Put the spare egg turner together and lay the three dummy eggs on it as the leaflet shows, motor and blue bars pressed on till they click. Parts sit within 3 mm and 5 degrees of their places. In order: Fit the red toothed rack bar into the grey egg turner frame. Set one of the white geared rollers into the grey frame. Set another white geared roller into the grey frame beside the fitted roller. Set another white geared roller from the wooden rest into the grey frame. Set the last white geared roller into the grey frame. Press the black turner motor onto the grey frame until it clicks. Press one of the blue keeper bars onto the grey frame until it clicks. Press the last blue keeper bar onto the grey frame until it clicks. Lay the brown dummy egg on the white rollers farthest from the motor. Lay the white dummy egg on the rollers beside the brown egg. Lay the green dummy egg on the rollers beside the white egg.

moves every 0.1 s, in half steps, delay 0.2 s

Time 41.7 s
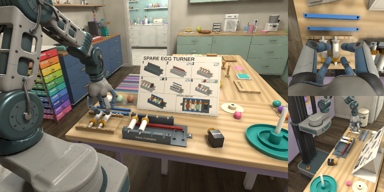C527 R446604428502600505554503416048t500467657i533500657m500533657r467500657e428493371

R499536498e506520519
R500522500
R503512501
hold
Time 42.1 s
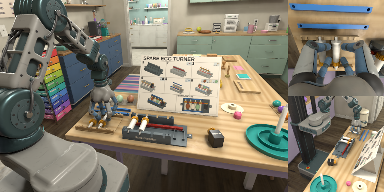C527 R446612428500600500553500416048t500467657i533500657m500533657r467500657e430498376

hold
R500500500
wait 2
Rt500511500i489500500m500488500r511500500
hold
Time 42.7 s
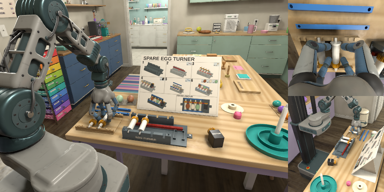C527 R446613428500600500553500415048t500467657i533500657m500533657r467500657e430498377

Rt500512500i489500500m500488500r512500500
Rt500502499i496500498m500496498r504500498
Rt500506496i488500494m500488493r511500494
Rt500512492i480500489m500480488r519500489
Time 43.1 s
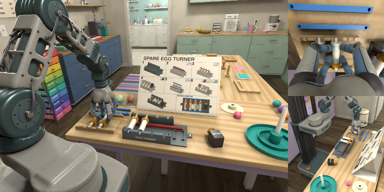C527 R446612428500600500554501416034t500474659i527500659m500527659r473500659e430498377

R500498500t500513493i479500489m500479489r521500489
R500492500i481500490r520500490
R500478500t500511495m500481491
R500460500
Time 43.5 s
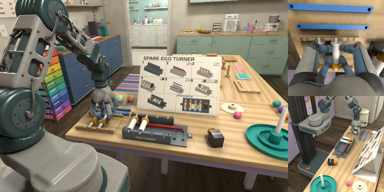C527 R446612428500600500553500416031t500475656i525500657m500525657r475500657e430498377

R513440494500490500500
R532426484502472499500
R552432475507452495500
R564454467514430487500
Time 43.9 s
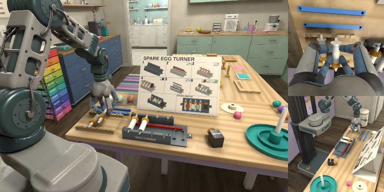C527 R448603427500600501558501419031t500475656i525500656m500525657r475500657e429495373

R564476467516416482500
R557486470514412476500
R549492476512412473500
R540494478509412470500
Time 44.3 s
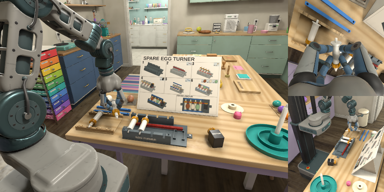C527 R461594421506599512591499459031t500475656i525500656m500525657r475500657e429488361

R539496479503414466500e492500466
R538496481497414464500
R535496480493414464500
R536496482490414463500
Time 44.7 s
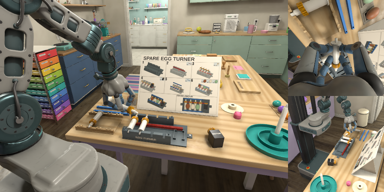C527 R470593416516596525595478521031t500475656i525500656m500525657r475500657e428486353

R536498482486416464500
R538498481481416467500
R542498481474416470500
R544498481469416474500
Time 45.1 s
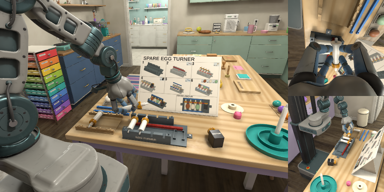C527 R479592412524592530549462578031t500475656i525500656m500525657r475500657e428486349

R548498479464418483500
R554500478460418494500
R562504477459422507500
R569508474459432520500e582530558
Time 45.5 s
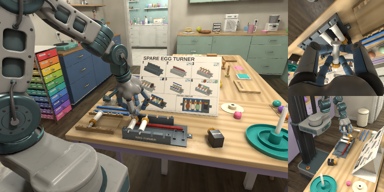C527 R488591408522595522496478598031t500475656i525500656m500525657r475500657e432486351

R567518473467448523500
R555532476479464518500
R537536484491478510500
R516528493
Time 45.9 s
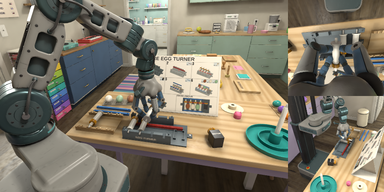C527 R501594402503600502454499589031t500475656i525500656m500525657r475500657e447491362

R504516498
hold
hold
hold
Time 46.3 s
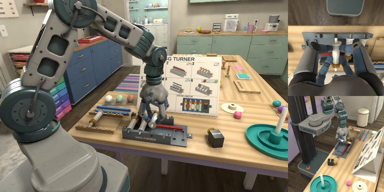C527 R504600400499600500448500585031t500475656i525500656m500525657r475500657e455495366

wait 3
R498510501502498499500
R498520501502496499500
R498522501
R500516500
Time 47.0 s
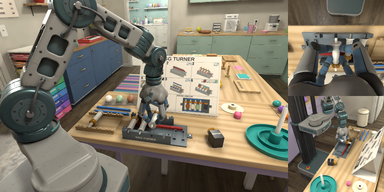C527 R504601400500600501447499585031t500475656i525500656m500525657r475500657e455495366

R501512497
R499512494
R500514496
R500518500t500510496i481499491r520499490
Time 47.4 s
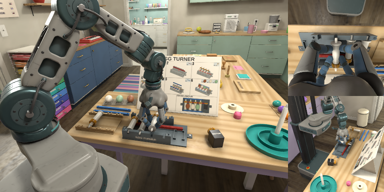C527 R504604400500600501447499585031t500475656i525500656m500525657r475500657e456496367

R500518500
R500518500
R500514500
R500508500
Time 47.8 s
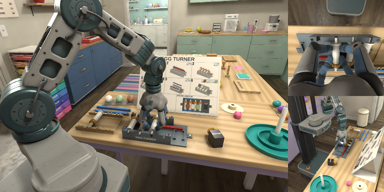C527 R504608400500600501447499585031t500475656i525500656m500525657r475500657e457497368

hold
hold
Rt500505498i490500496m500491496r511500495
Rt500500499i501500500m500501500r501500500
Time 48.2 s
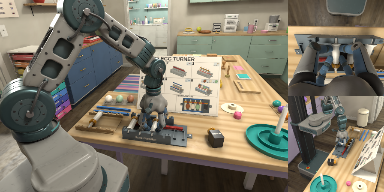C527 R504610400500600501447499585033t500474656i526500657m500526657r474500657e458498368

Rt500498500i502500500m500502500r498500500
Rt500496500i504500500m500504500r496500500
Rt500494501i505500500m500506500r494500500
Rt500493501i506500500m500506500r494500500
Rt500496501
R501500502r498500500
R501498502
